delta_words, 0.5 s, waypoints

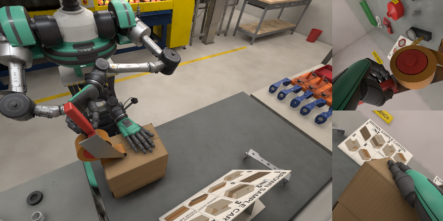R -71 666 447, 32 89 -34, 59 -46 -66, 30, tips 55 104 74, 27 143 97, 5 154 102, -17 145 97, -40 125 83. L -203 430 342, 51 24 -83, 86 -20 47, 16, tips 11 -35 124, 22 -66 125, 4 -67 125, -13 -68 122, -29 -69 110. Base. Camera 796, 5 70 71, 100 -7 0

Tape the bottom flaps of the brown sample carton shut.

R left 3 down 9 tipleft 2 close 2t500500501i500498502m500498503r500498502l500500500 L right 8 down 4 away 2 tipleft 1 close 15t515469485i501508497m500510497r500507498l500504500 B500500500
